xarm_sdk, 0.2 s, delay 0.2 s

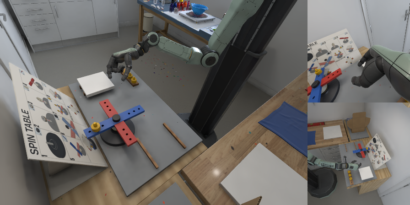R 665 -196 147, 59 55 -60, 68 -73 0, 27, tips 20 24 149, 19 88 150, 8 52 89, -13 49 79. Base. Camera 933 363 606, -49 -50 -71, -79 61 11
arm.set_servo_cartesian([664.8, -196.5, 147.2, 179.7, -53.2, 43.5])
arm.set_gripper_position(202)
arm.move_thumb(19.5, 23.9, 148.7)
arm.move_index(19.2, 88.4, 150.3)
arm.move_middle(8.4, 52.4, 89.1)
arm.move_ring(-13.3, 48.8, 79.4)
base.move(0.0, 0.0, 0.0)

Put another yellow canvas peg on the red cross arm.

arm.set_servo_cartesian([598.2, -264.9, 141.4, 179.9, -52.5, 43.8])
arm.set_gripper_position(197)
arm.move_thumb(19.5, 23.1, 148.8)
arm.move_index(19.0, 87.9, 150.2)
arm.move_middle(8.3, 52.6, 89.4)
arm.move_ring(-13.4, 48.8, 79.0)
